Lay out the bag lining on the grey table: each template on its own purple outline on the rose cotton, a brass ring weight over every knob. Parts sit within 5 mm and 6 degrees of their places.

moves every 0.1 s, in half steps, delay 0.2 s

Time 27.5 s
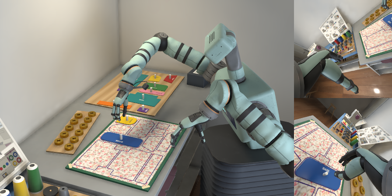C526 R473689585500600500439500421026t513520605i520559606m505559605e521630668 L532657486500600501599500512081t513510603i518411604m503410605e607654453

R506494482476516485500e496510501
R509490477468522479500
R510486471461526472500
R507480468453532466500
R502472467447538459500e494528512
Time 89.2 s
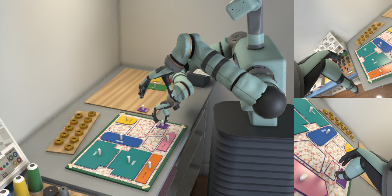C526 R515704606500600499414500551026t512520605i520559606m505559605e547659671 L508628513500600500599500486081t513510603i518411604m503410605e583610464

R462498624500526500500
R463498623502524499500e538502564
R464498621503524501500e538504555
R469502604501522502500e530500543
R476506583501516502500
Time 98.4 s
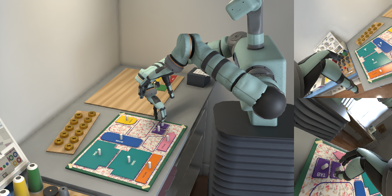C526 R516705609500600500554501416026t513520605i520559605m506559605e548655679 L508628512500600501599500486081t513510603i518411604m503410605e583610464

R530498634500568500500
R530498634500568500500
R530498634499568498500
R528498634499566498500
R529498636502566499500e609442556
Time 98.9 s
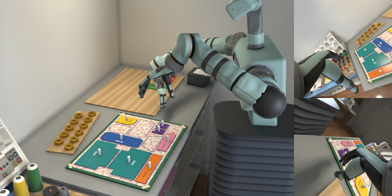C526 R522704644499600500496500400027t513520605i520560605m506559605e573652711 L508628513500600500599500486081t513510603i518411604m503410605e583610463

R528498634502568499500e600436540
R528498634500568500500e594432527
R530498634500568500500
R528498634500568500500
R528498634502568499500
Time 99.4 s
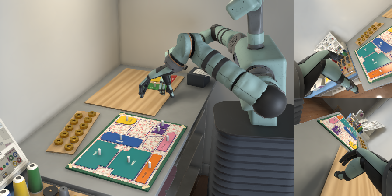C526 R528704682500600500437500423027t513520605i520560605m506559605e602636727 L508628513500600500599500486081t513510603i518411604m503410605e583610463

R527498633502568499500
R527498633500568500500
R530498634501568502500
R531498635503566501500
R528498634502568499500
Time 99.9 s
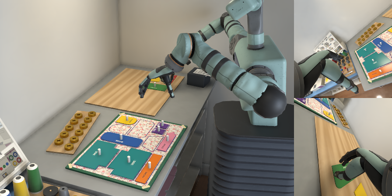C526 R534704719500600499403500477027t513520605i520560605m506559605e616620727 L508628513500600500599500486081t513510603i518411604m503410605e583610464

R528498630502566499500
R526502613502558499500
R521508591500546500500
R513510559500528500500
R508508528502514499500
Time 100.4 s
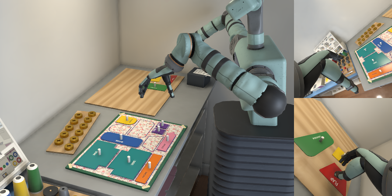C526 R540704752500600500406500534027t513520605i520560605m506559605e618616726 L508628513500600500599500486081t513510603i518411604m503410605e583610464

hold
hold
R500498500
R500498500
hold
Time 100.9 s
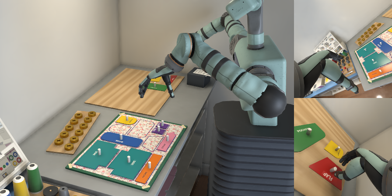C526 R541706758500600500410500543027t513520605i520560605m506559605e617619727 L508628513500600500599500486081t513510603i518411604m503410605e583610464

hold
hold
R503496496
R502496495
hold
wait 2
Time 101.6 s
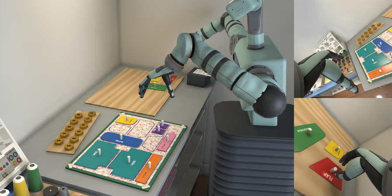C526 R541706758500600500410500543027t513520605i520560605m506559605e617619727 L508628513500600500599500486081t513510603i518411604m503410605e583610464

R502514499t500506500i500496500m500495500
R501532497
R501536497t500506500i500496500m500495500
R502530499t500505500i500496500m500495500
R504516498t500505500i500496500m500495500
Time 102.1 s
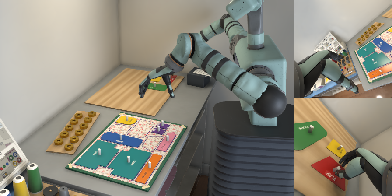C526 R541711757500600500410500543018t513524605i520556605m506555605e617622727 L508628513500600500599500486081t513510603i518411604m503410605e583610464

Rt500505500i500496500m500495500
R502496499t500505500i500496500m500495500
Rt500505500i500496500m500495500
Rt500500499i500495500m499500500
Rt500503499i500499500m499498499
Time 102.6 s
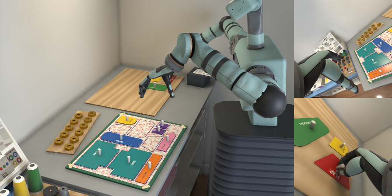C526 R541714758500600500410500543007t513530605i520551605m506549606e616625728 L508628513500600500599500486081t513510603i518411604m503410605e583610464

Rt500507498i500499499m500497498
hold
R502494499m500497499
R502482499
R501466497
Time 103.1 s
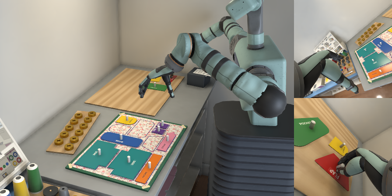C526 R541714758500600500410500543005t513531605i520550605m506548605e616625728 L508628513500600500599500486081t513510603i518411604m503410605e583610464

R500450491
R498440479
R492450450
R484468418
R476484390500502500500
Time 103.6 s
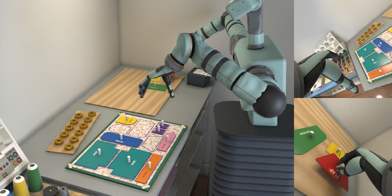C526 R540703752500600500410500543005t513531605i520550605m505548606e618615726 L508628513500600500599500486081t513510603i518411604m503410605e583610464

R474492374
R473496367
R472496366
R471498364e464560510
R471498364498502501500e452572507 Le497502499
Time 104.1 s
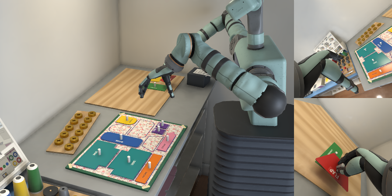C526 R534701722500600501410500544005t513531605i520550605m505548606e617616726 L508628513500600500599500486081t513510603i518411604m503410605e583610464

R469498365
R470496366
R474500365
R473498367
R470496366500500500500i499497499
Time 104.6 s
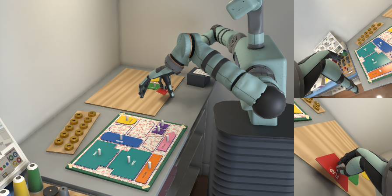C526 R527701685500600500411500545005t513531605i520550605m505548606e603637727 L508628513500600500599500486081t513510603i518411604m503410605e583611463

R472496366e380570428
R472498366e382556413 Le503494501
R472498366
R472496366498502501500
R474496365
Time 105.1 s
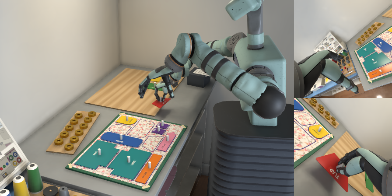C526 R519701644500600500411500545005t513531605i520550605m505548606e567661703 L508628513500600500599500486081t513510603i518411604m503410605e583610464

R472496366
R473496367
R473496367
R473498367
R474504374498500501500
